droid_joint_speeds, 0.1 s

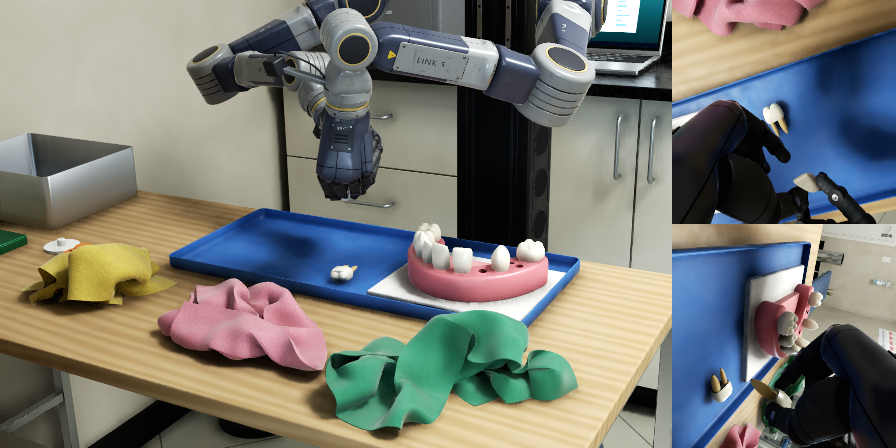R joints 45 64 -94 113 56 -41 -63, 466 12 118, 77 22 -59, -37 92 -14, 4, tips 15 34 124, 16 60 125, 6 45 63, -10 42 56, -22 41 51. L joints 14 77 -64 60 80 -105 67, 509 32 148, -67 -37 -64, -62 -19 76, 15, tips 15 -26 124, 15 -68 126, 6 -43 74, -10 -40 66, -21 -39 60. Torso joints 537. Base. Camera 1629 818 560, -77 -55 -33, -57 82 -4

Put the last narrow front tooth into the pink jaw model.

[-0.01, 0.00, 0.00, 0.00, 0.00, -0.01, 0.00, 1.00, 0.000, 0.000, 0.000, 0.000, 0.000, 0.000, 0.000, 0.000, 0.000, 0.000, 0.000, 0.000, 0.000, 0.000, 0.000, 0.08, -0.12, 0.01, 0.15, -0.01, 0.07, 0.04, 0.85, 0.000, 0.000, 0.000, 0.000, 0.000, 0.000, 0.000, 0.000, 0.000, 0.000, 0.000, 0.000, 0.000, 0.000, 0.000, 0.000, 0.000, 0.000, 0.00]
